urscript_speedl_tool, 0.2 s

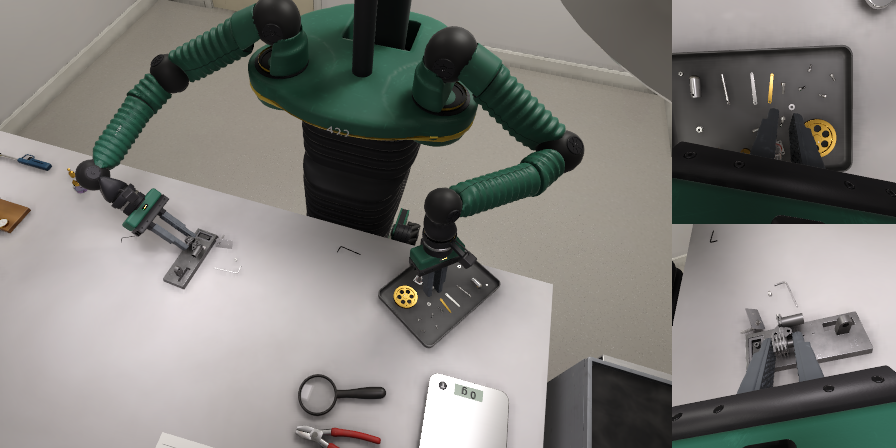R -386 943 588, 70 66 -28, -37 0 -93, 24. L 226 932 448, 8 98 -20, -92 -1 -39, 16. Base. Camera 985, 0 83 56, 100 0 0

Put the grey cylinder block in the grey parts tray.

speedl(in_tool([0.000, 0.000, 0.000, 0.00, 0.00, 0.00]), a=5) # right
rq_move(212) # right
speedl(in_tool([-0.035, 0.001, -0.088, 0.00, 0.00, 0.00]), a=5) # left
rq_move(217) # left
set_base([0.000, 0.000, 0.00])
